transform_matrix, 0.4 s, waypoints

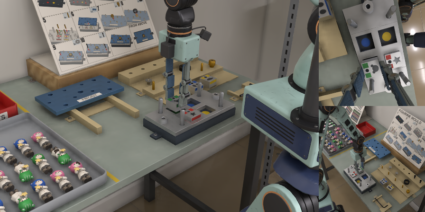R 351 186 879, 1 0 -100, -97 -25 -1, 39. Base. Camera -579 741 1436, 77 -42 -48, -47 -88 2
matrix: 0.253 -0.967 0.007 0.351 -0.967 -0.253 0.002 0.186 0.000 -0.007 -1.000 0.879; gripper: 0.039
base: 0.000 0.000 0.000

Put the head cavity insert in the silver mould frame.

matrix: 0.253 -0.967 0.008 0.351 -0.967 -0.253 0.003 0.186 -0.001 -0.008 -1.000 0.861; gripper: 0.030
